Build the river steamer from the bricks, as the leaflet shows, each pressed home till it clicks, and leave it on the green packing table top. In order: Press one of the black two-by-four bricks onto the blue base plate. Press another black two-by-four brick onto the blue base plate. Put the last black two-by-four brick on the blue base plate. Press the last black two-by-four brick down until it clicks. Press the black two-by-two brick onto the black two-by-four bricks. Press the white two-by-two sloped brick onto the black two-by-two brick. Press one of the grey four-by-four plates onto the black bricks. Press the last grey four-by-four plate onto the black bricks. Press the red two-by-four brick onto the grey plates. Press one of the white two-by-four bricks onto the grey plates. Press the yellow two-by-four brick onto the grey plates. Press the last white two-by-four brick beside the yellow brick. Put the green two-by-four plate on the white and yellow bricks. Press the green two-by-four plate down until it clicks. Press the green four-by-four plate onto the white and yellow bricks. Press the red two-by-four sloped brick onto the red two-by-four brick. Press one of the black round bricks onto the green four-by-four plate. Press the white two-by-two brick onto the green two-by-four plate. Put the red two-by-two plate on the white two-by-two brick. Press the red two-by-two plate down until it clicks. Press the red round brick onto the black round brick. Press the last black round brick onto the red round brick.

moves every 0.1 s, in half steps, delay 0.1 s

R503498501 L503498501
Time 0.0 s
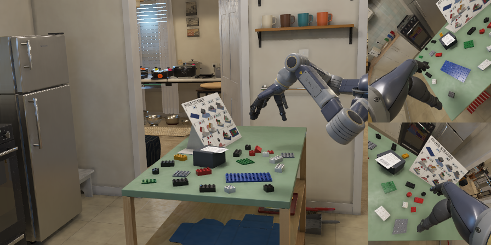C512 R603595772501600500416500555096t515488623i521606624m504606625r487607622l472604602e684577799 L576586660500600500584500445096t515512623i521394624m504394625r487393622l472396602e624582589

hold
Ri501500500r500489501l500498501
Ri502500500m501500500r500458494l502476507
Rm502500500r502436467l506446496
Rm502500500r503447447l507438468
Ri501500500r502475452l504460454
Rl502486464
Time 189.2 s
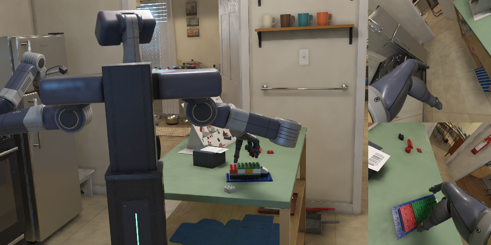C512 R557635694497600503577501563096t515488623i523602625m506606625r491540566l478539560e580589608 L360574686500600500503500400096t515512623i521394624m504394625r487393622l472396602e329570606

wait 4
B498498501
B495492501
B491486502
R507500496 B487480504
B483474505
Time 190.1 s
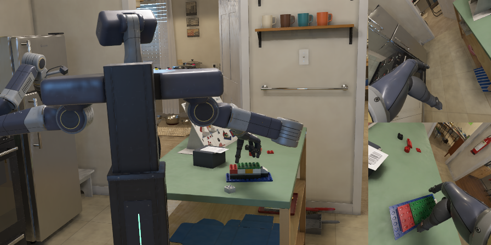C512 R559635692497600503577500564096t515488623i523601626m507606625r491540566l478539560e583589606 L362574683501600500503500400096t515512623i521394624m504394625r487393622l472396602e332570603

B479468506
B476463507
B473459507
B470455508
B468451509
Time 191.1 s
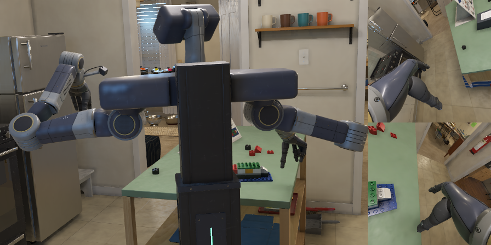C512 R603635669497600503573500568096t515488623i523601626m507606625r491540566l478539560e631589585 L406574648500600500509500400096t515512623i521394624m504394625r487393622l472396602e381570567

B462442511
B463443510
B464444510
B465446510
B467450510
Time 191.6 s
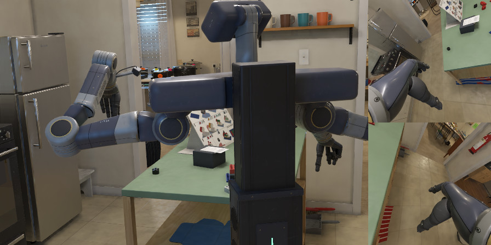C512 R632635655497600503570500571096t515488623i523601626m507606625r491540566l478539560e664589573 L437574626500600500513500401096t515512623i521394624m504394625r487393622l472396602e414570544

B469453509
B472457508
B475462507
B478467506
B481471505
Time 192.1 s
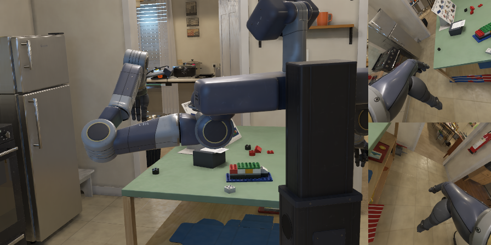C512 R656635645496600502568501574096t515488623i523601626m507606625r491540566l478539560e690589564 L462573609500600500517500401096t515512623i521394624m504394625r487393622l472396602e442570527

B485477504
B489484503
B493490502
B497495501
B500496503
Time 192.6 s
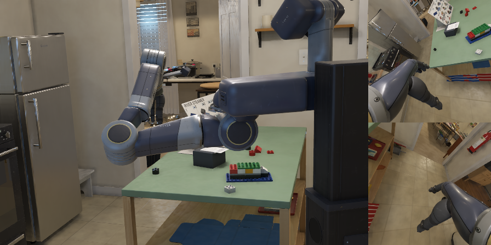C512 R667635641496600502567501575096t515488623i523601626m507606625r491540566l478539560e702589560 L473573602500600500518500402096t515512623i521394624m504394625r487393622l472396602e454570519

B501492509
B501485516
B502478523
B502471529
B503466536
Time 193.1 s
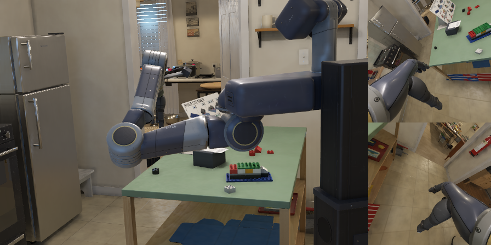C512 R666635646497600502563500578096t515488623i523601626m507606625r491540566l478539560e706589567 L474574598501600500523500403096t515512623i521394624m504394625r487393622l472396602e461570515

B504460542
B505455548
B505450552
B505446557
B506442561
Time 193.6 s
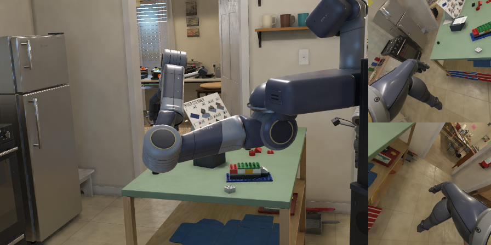C512 R666635666496600502549500587096t515488623i523601626m507606625r491540566l478539560e718589595 L485574586500600500539500408096t515512623i521394624m504394625r487393622l472396602e485570501

B507439565
B508436568
B508434570
B508433571
B508432572
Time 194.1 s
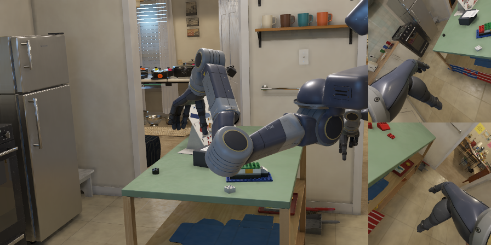C512 R658635694496600501525500597096t515488623i523601626m507606625r491540566l478539560e727589638 L504574571500600500561500421096t515512623i521394624m504394625r487393622l472396602e526570489

B509431573
B509431573
B508433571
B508435569
B508437567
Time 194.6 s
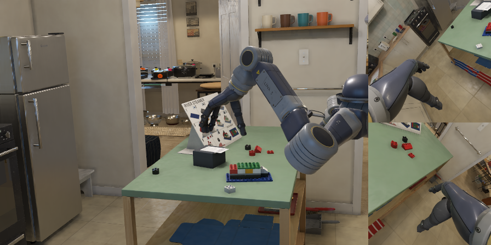C512 R642635722496600499497501600096t515488623i523601626m507606625r491540566l478539560e724589688 L528574561500600500581500441096t515512623i521394624m504394625r487393622l472396602e572570488

B507439564
B506442561
B505447557
B505451552
B504456546
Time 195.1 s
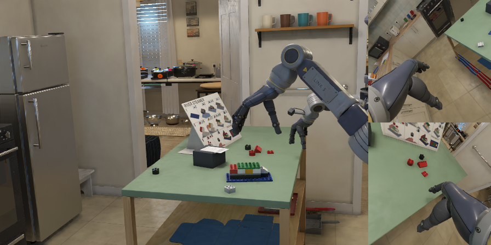C512 R622636742496600498473501596096t515488623i523601626m507606625r491540566l478539560e709589728 L551574558500600500593500462096t515512623i521394624m504394625r487393622l472396602e611570497

B504462541
B503467535
B502473528
B501479522
B501486515
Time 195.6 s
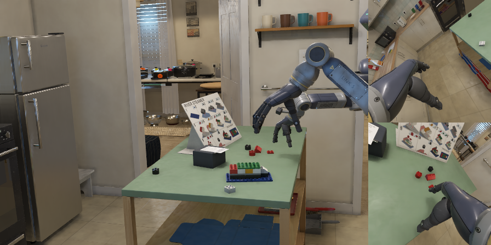C512 R607636751497600498459501591096t515488623i523601626m507606625r491540566l478539560e696589751 L564574559500600500597500477096t515512623i521394624m504394625r487393622l472396602e633570508

B501492508
hold
hold
hold
hold
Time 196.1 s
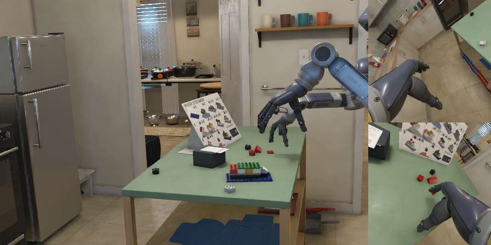C512 R604635753497600498456501590096t515488623i523601626m507606625r491540566l478539560e693589755 L567574559500600500598500480096t515512623i521394624m504394625r487393622l472396602e637570510

hold
hold
hold
hold
hold
hold
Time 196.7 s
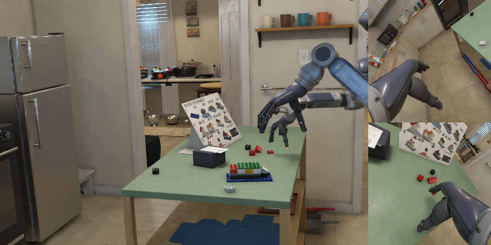C512 R604635753497600498456501590096t515488623i523601626m507606625r491540566l478539560e693589755 L567574559500600500598500480096t515512623i521394624m504394625r487393622l472396602e637570510

hold
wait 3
R492500524500510500500t500506501i500500499m500497500
R480500551502524499500t500509501i500492499m500489500
R468502573501534497500t500509501i500492499m500488500
R461506588501540497500t500506500m500495500e434492509
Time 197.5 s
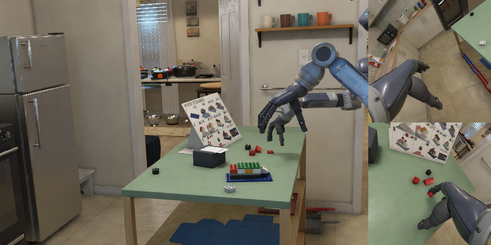C512 R601636760497600499467500595088t515495624i523596627m507600625r491540566l478539560e689590756 L567574558500600500598500480096t515512623i521394624m504394625r487393622l472396602e637570510

R458510595502544499500t500505500m500496500e429488507
R460512597502546499500t500507500i500499500m500496500
R460520594502544499500t500502500i500501500m500497500
R461528588502542499500
R472534568502536499500t500498500
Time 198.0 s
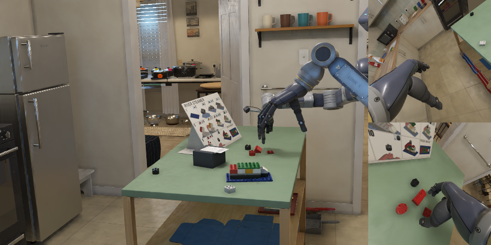C512 R589640786499600499509501600075t515502624i523593625m507593625r491540566l478539560e669588756 L567574559500600500598500480096t515512623i521394624m504394625r487393622l472396602e637570510

R483532544502526499500
R494518520502512499500
R500504504503504501500
hold
hold
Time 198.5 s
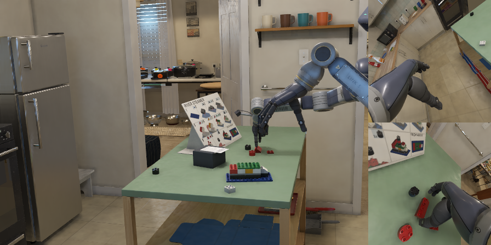C512 R585645795500600500525500597077t515501624i523593625m507593625r491540566l478539560e657589753 L567574559500600500598500480096t515512623i521394624m504394625r487393622l472396602e637570510

R502520499t500503500i500496500m500497500e496502498
R503538498t500508501i500495501
R503536498t500504500m500497500
R502524499t500505500i500494500m500495500
R502512499i500497500m500495500
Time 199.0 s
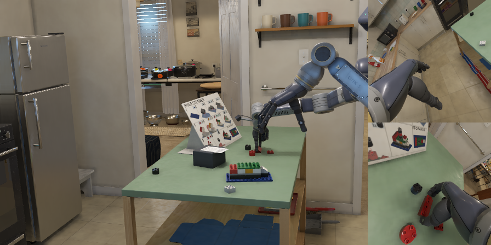C512 R586652795500600500525500597068t515506625i523589626m506590625r491540566l478539560e656591752 L567574559500600500598500480096t515512623i521394624m504394625r487393622l472396602e637570510

Rt500504500i500497500m500495500
Rt500504500i500495500m500495500
R502498499t500504500i500496500m500495500
Rt500501500i500501500m500499500
Rt501518499i500494500m500493499r500501499l501500499
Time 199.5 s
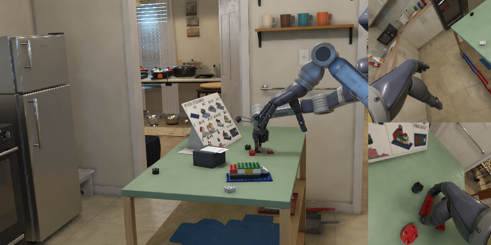C512 R586653794500600500525500597061t515508624i523584626m506584625r491540566l478539560e656592752 L567574559500600500598500480096t515512623i521394624m504394625r487393622l472396602e637570510

Rt502534494i499486499m499486497r500500497l501500497
Rt503543489i499479497m499480495
Rt503540489m499479495r499500497
Rt503541488i498477496m500477494r499500497l500500498
Rl500500498
R502496499r500500497l501501498
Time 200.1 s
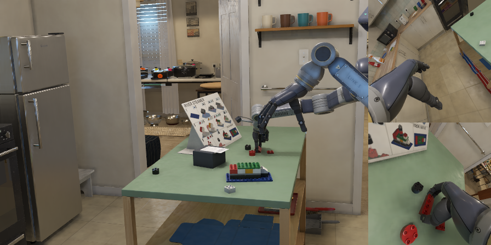C512 R586653794500600500525500597057t515512624i524584626m506584625r490540562l479539556e656592752 L567574559500600500598500480096t515512623i521394624m504394625r487393622l472396602e637570510

R502486499r500501497l501501498
R503476501
R503480501r500501497l500500498
hold
Rr500501498l500501498
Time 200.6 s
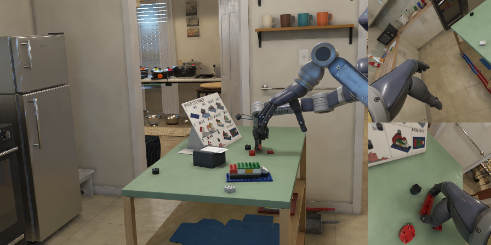C512 R586650795500600500525500597057t515511624i523584625m507584625r490541558l479540553e657591753 L567574559500600500598500480096t515512623i521394624m504394625r487393622l472396602e637570510

hold
hold
Rr500502499l500501499e493478507
Re491458513
Re493454511
R502498499e491456508
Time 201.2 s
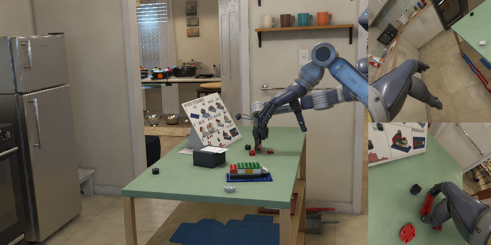C512 R586650795500600500525500597057t515511624i523583625m507584625r490543556l478542551e656586754 L567574559500600500598500480096t515512623i521394624m504394625r487393622l472396602e637570510

Re487454506
Re488462503
hold
hold
hold
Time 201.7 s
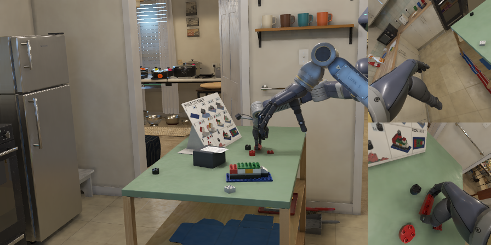C512 R585650794500600500525500597057t515511624i523583625m507583625r490543556l478542551e654576756 L567574559500600500598500480096t515512623i521394624m504394625r487393622l472396602e637570510

R503494501
R503470501
R502444499e503468505
R502432499e503460505
R503432498e500462504
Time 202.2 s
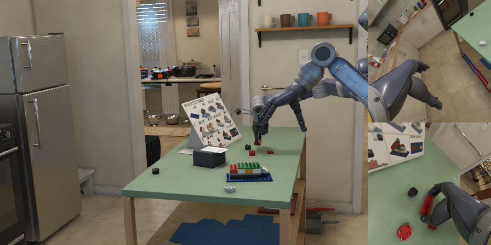C512 R585642795500600500525500597057t515511624i523583625m507583625r490543556l478542551e655573756 L567574559500600500598500480096t515512623i521394624m504394625r487393622l472396602e637570510

R503432498
R502432499
R501432502
R500432500
R502432499e496466498
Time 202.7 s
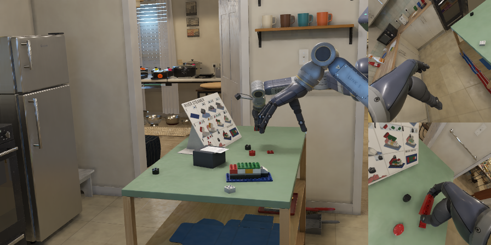C512 R586623795500600500525500597057t515511624i523583625m507583625r490543556l478542551e657563757 L567574559500600500598500480096t515512623i521394624m504394625r487393622l472396602e637570510

R502438499e498466497
R502462499e501480497
hold
R503498501
hold
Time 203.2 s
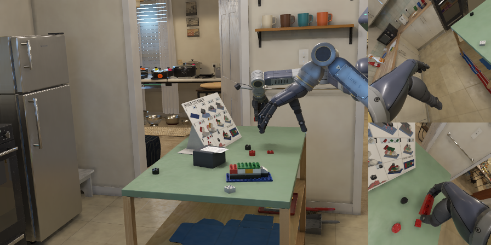C512 R586612794500600500525500597057t515511624i523583625m507583625r490543556l478542551e658557757 L567574559500600500598500480096t515512623i521394624m504394625r487393622l472396602e637570510

hold
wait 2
R498500494500498500500
R492504488500492500500
R488506481500484500500
R484508475500480500500
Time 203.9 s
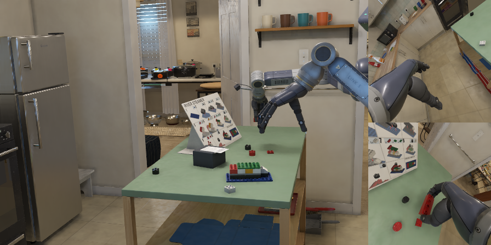C512 R584613793500600500521500598057t515511624i523583625m507583625r490543556l478542551e657557757 L567574559500600500598500480096t515512623i521394624m504394625r487393622l472396602e637570510

R480512465500472500500
R474514455500464500500
R467516445500454500500
R462520432500442500500e508526505
R459520420500432500500e513536506
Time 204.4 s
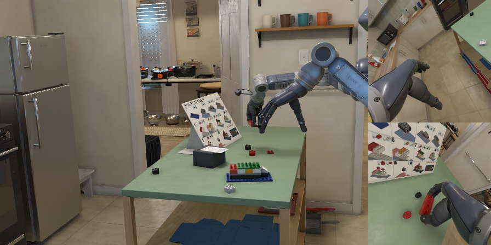C512 R576617781501600500485500599057t515511624i523583625m507583625r490543556l478542551e659559758 L567574559500600500598500480096t515512623i521394624m504394625r487393622l472396602e637570510

R459520417498428501500e513534506
R465518423498430501500e514534503
R471514428498432501500e513540501
R474510433498436501500e507536500
R479510440501440502500e503538498
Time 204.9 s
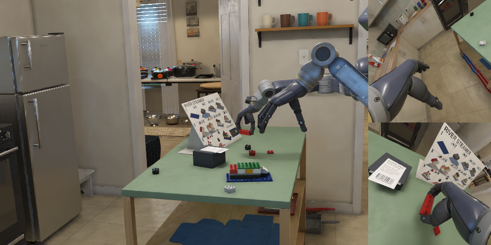C512 R566622759501600500427501568057t515511624i523583625m507583625r490543556l478542551e663569759 L567574559500600500598500480096t515512623i521394624m504394625r487393622l472396602e637570510

R481510444501442502500e500544496
R480508446498442501500e496540493
R481508448498444501500t502542488i499478497e489542490
R482508450500446500500e484538489
R485508450500446500500e478532488
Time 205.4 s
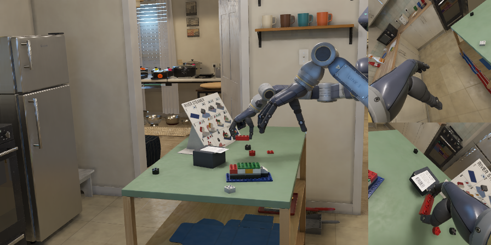C512 R560625744501600500402501519057t515511624i524583625m507584625r490543556l478542551e662579757 L567574559500600500598500480096t515512623i521394624m504394625r487393622l472396602e637570510

R485508450500446500500e477532486
R485508450501446502500e470530483
R485508450501444502500e464528480
R484508449500444500500e457524477
R485510446500444500500e453518475
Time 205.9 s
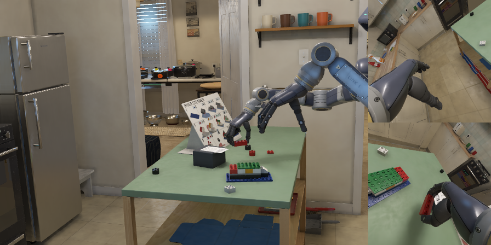C512 R555628729500600501406501466057t514511624i524583625m507584625r490543556l478542551e655588753 L567574559500600500598500480096t515512623i521394624m504394625r487393622l472396602e637570510

R485508446500444500500e448514471
R483510444498444501500
R482510442498444501500
R485510443500444500500t505542488
R485508443501446502500
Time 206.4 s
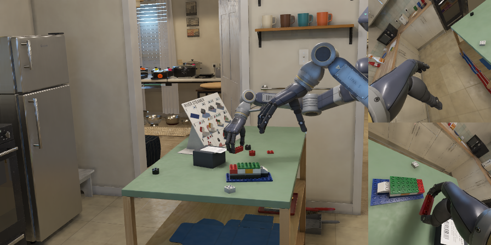C512 R550631713501600500437500422057t514511624i524583625m507584625r490543556l478542551e641591745 L567574558500600500598500480096t515512623i521394624m504394625r487393622l472396602e637570510

R486508445501450502500
R488508448500456500500
R490508454500462500500
R491506460501468502500
R493504467500474500500
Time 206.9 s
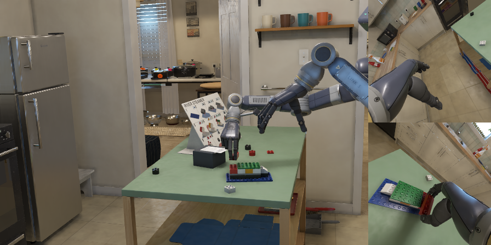C512 R546633699500600500476500403057t515511624i524583625m507584625r490543556l478542551e626588734 L567574558500600500598500480096t515512623i521394624m504394625r487393622l472396602e637570510

R496502474500480500500
R497502481500484500500
R500500486500488500500
R501500490500492500500
R502500496
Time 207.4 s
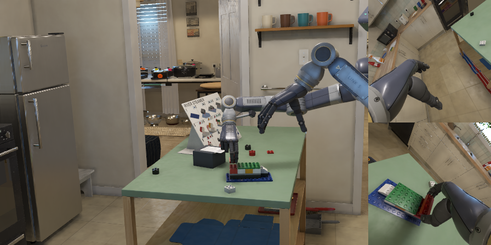C512 R544634693500600500493500400057t515511624i524583625m507584625r490543556l478542551e619586726 L567574558500600500598500480096t515512623i521394624m504394625r487393622l472396602e637570510

R502500499
hold
hold
R503498501
hold
hold
R504498502
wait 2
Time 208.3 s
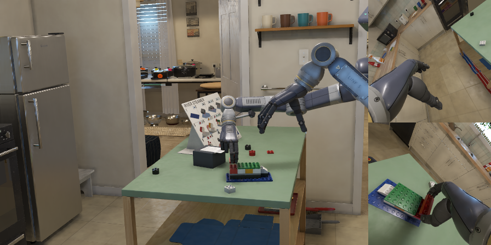C512 R544634692500600500493500400057t515511624i524583625m507584625r490543556l478542551e618586725 L567574558500600500598500480096t515512623i521394624m504394625r487393622l472396602e637570510

R503500501
R503508501
R504516500
R504512500
hold
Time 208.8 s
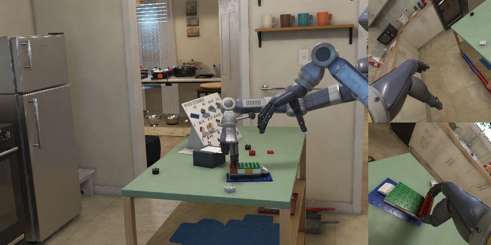C512 R544637692501600500493500400057t515511624i524583625m507584625r490543556l478542551e618587725 L567574558500600500598500480096t515512623i521394624m504394625r487393622l472396602e637570510

hold
R500504504
R499512506
R502512503
R506506501499498503500t505542488
R506504501
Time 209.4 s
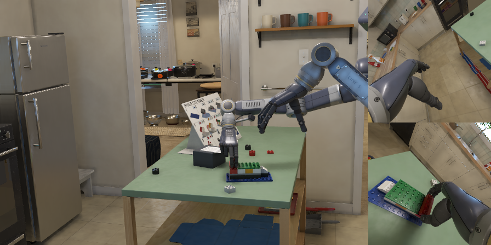C512 R544639693501600500493500400057t515511624i524583625m507584625r490543556l478542551e618588724 L567574558500600500598500480096t515512623i521394624m504394625r487393622l472396602e637570510

R504506502500500500500
hold
hold
R503498501
R503494501
hold
